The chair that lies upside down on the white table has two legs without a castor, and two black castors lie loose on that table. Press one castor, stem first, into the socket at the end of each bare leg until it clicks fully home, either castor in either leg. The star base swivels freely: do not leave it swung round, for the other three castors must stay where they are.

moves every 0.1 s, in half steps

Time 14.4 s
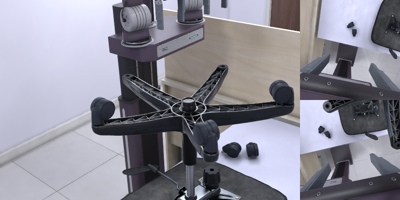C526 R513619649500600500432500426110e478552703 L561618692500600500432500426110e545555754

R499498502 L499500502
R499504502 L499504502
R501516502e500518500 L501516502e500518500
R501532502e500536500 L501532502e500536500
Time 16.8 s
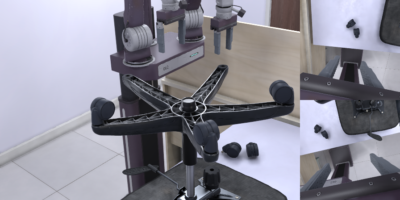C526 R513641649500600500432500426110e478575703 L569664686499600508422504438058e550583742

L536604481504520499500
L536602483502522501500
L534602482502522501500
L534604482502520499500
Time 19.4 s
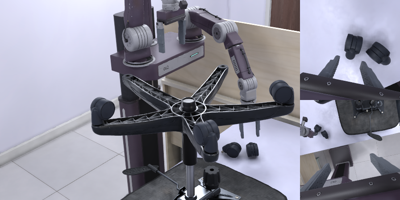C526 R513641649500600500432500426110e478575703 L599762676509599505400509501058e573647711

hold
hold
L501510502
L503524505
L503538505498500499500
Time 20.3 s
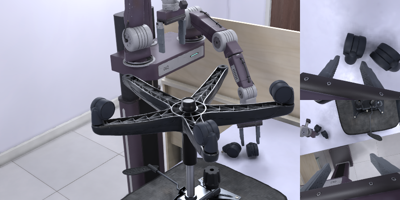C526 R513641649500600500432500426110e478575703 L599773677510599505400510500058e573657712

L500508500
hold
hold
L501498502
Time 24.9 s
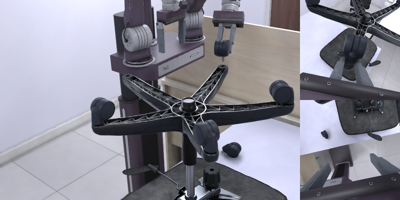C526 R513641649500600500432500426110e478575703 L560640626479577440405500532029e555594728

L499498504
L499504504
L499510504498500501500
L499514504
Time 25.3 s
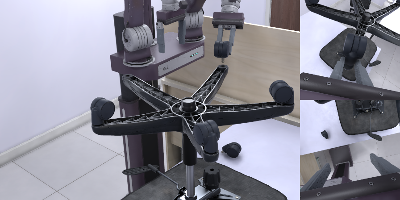C526 R513641649500600500432500426110e478575703 L560642626479576439405499532029e555593728

L499512504
L501510504
L499510504
L499510502
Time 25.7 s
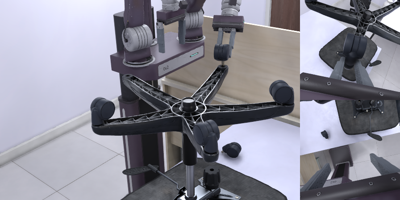C526 R513641649500600500432500426110e478575703 L560644626479576439405499532029e554593729

L499508502
hold
hold
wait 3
L500496506
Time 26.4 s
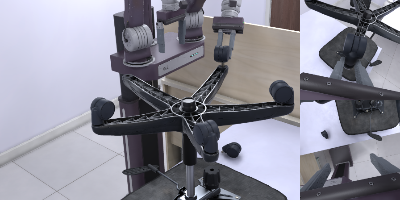C526 R513641649500600500432500426110e478575703 L560645626479576439405499532029e554593728

hold
hold
L499498504
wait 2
L499506504
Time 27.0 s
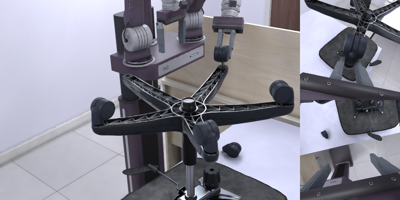C526 R513641649500600500432500426110e478575703 L560645626479576439405499532029e554593729

L499514504
L501518502
L501518502
L499518504502502499500
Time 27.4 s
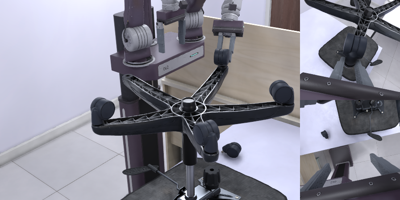C526 R513641649500600500432500426110e478575703 L560649626479576439405499532029e555593729

L499516504
L499516504504500499500
L499522504
L499528504507500498500
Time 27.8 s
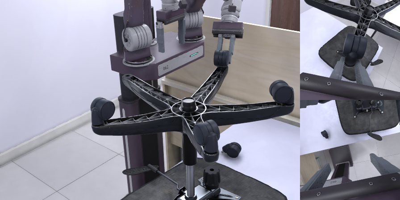C526 R513641650500600500432500426110e478575703 L560650626479576439405500532029e555593728

L501530502509500498500
hold
L501528502
L501518502506502500500
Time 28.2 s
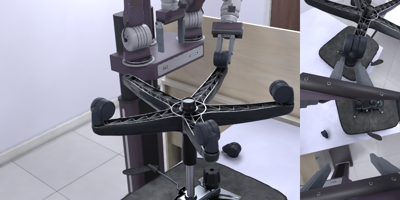C526 R513641650500600500432500426110e478575703 L560650626480576439405500532029e555594728

L501508502504502501500
L503502503502500501500
L501494502499500502500
L501490504
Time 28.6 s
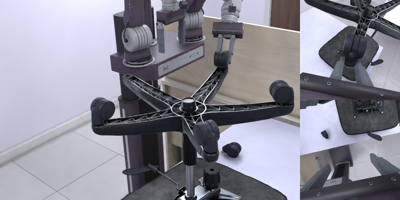C526 R513641649500600500432500426110e478575703 L560650626479576439405500532029e554593729

L499486504
hold
hold
L498492506
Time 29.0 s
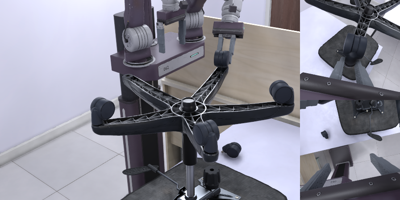C526 R513641649500600500432500426110e478575703 L560650626479577440405499532029e555593728

L498496506498500499517
L499498504
hold
L501500504
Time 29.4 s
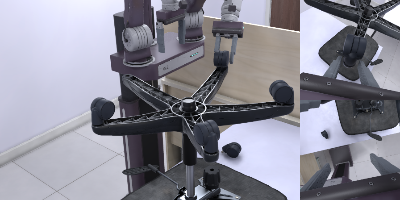C526 R513641649500600500432500426110e478575703 L560650626479577439405500532046e554593728

hold
hold
hold
hold
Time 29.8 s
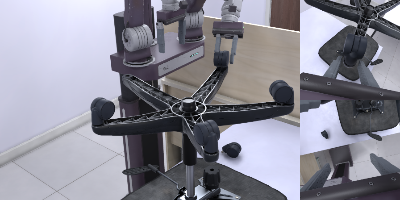C526 R513641649500600500432500426110e478575702 L560650626479577439405500532046e555593728

hold
R504526507504498501460 L503486513500500500524
R512556510506498502460 L508472525
R518582511510496503460 L515448544
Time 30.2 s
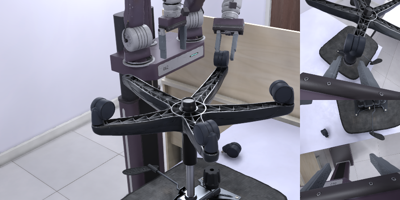C526 R515649650499600503433502426092e479575701 L561646629479577439405500532046e555592730

R522598512510496501460 L519430557
R524606511510496501481 L516434554
R522606512508496500500 L511452543
R520606510508496500500 L506474522
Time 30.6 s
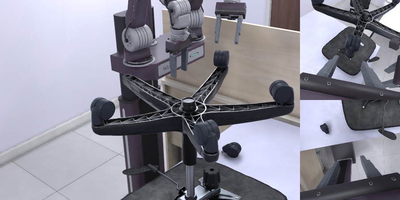C526 R519672652497599512435507424058e486577692 L564634639479576439405500532070e554586739

R520608510508496500500
R520608510507496498500
R520608512505496497500
R519606516504496499500
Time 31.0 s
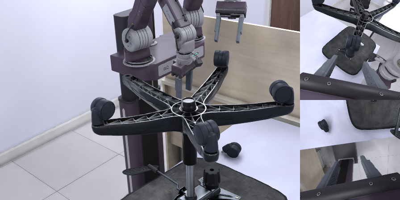C526 R524696654496598518438511423058e496582680 L564634639479577439405500532070e554585739

R517606519504498499500 L498498506
R517606521503498497500
R517606521503498497500
R517606521504496499500
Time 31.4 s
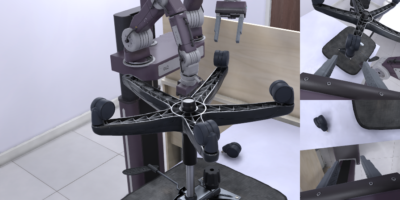C526 R527719658496598521439515422058e508594668 L564634639479577439405500532070e554585739

R518606524504496499500
R522606525502496499500
R526604526501496498500
R532602526501496498500
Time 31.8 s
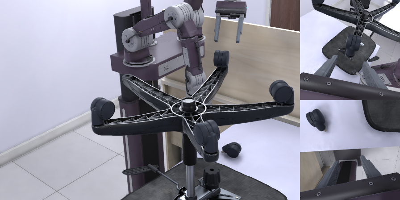C526 R532742663494597524442516421058e521612661 L564634639479577440405500532070e554585739

R541598526499496498500
R557590526497494497500
R572578524495492495500
R590558521492490492500
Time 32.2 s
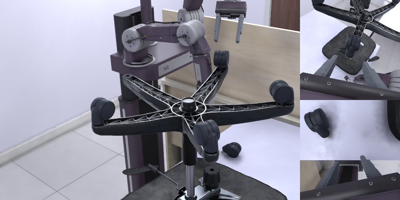C526 R544760668494597522446516417058e532631663 L564634639479577440405500532070e554585739

R601536518488490490500
R601514516488492490500
R591498515488494490500
R572488510490496491500
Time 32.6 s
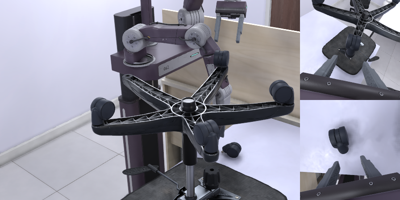C526 R564763672498599514451511413058e540638673 L564634639479577440405500532070e554585739

R552488506491496493500
R528492504
R510496503
hold
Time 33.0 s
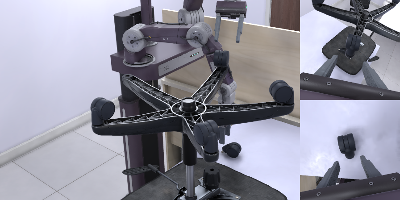C526 R569762672500599511453509412058e542638677 L564634639479577439405500532070e554585739

hold
hold
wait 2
R498496501 L498498501
hold
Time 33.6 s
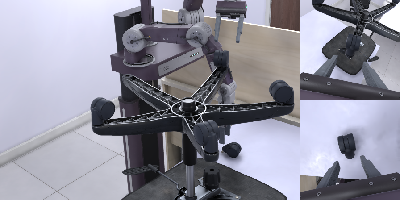C526 R569762672500599511453510412058e542637677 L564634639479577439405500532070e554585739

hold
hold
R499512502
R501526504
R501538504498502499500
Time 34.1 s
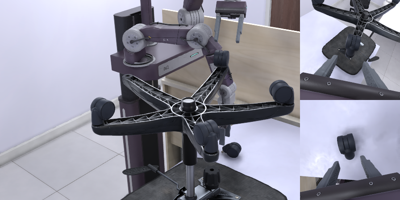C526 R569764672500599511453510412058e542640677 L564634639479577439405500532070e554585739

R501544504
R498540506
R498530506
R499518504
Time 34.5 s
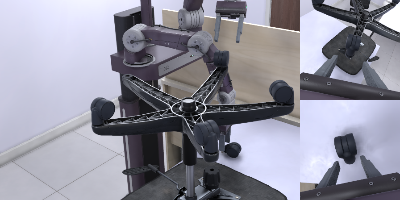C526 R569773673500599510452509413058e543648678 L564634639479577440405500532070e554585739

R499508502
R500502500
hold
hold
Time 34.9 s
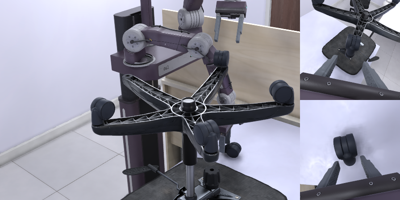C526 R569774673500599510452509413058e543649678 L564634639479577439405500532070e554585739

R498498501500500500460
R498498501500500500460
R499498502500500500460
R499498502500500500460
R499500502500500500471
